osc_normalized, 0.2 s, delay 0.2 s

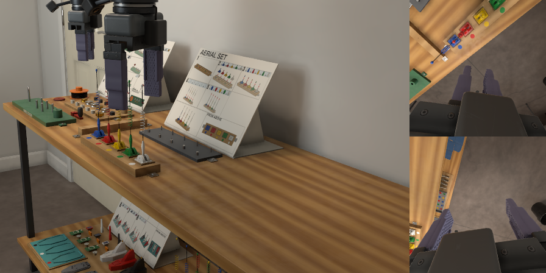R 522 -226 1100, 0 0 -100, 0 -100 0, 94. L 58 285 1067, 0 0 -100, 16 -99 0, 24. Base. Camera 928 -904 1268, -38 88 -29, 92 40 2

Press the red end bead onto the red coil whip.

[0.000, 0.000, 0.000, 0.000, 0.000, 0.000, -1.00, -0.001, -0.002, 0.000, 0.000, 0.000, 0.000, 0.48, 0.000, 0.000, 0.000]
